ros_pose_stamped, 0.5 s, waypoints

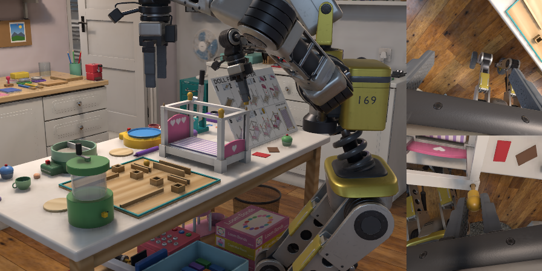R 246 -345 232, -29 5 -96, -18 -98 0, 20. L 427 283 400, 0 0 -100, 0 -100 0, 110. Base. Camera 199 1369 580, 11 -96 -27, -99 -11 0
right_pose: {position: {x: 0.2464, y: -0.3452, z: 0.2320}, orientation: {x: -0.985, y: 0.092, z: 0.147, w: 0.014}}
right_gripper: {position: 0.0196}
left_pose: {position: {x: 0.4268, y: 0.2827, z: 0.4001}, orientation: {x: 1.000, y: 0.000, z: 0.000, w: 0.000}}
left_gripper: {position: 0.1100}
base: {forward: 0.0000, left: 0.0000, turn_left: 0.000}

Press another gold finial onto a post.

right_pose: {position: {x: 0.2463, y: -0.3460, z: 0.2222}, orientation: {x: -0.985, y: 0.092, z: 0.147, w: 0.014}}
right_gripper: {position: 0.0000}
base: {forward: -0.0001, left: 0.0000, turn_left: 0.000}
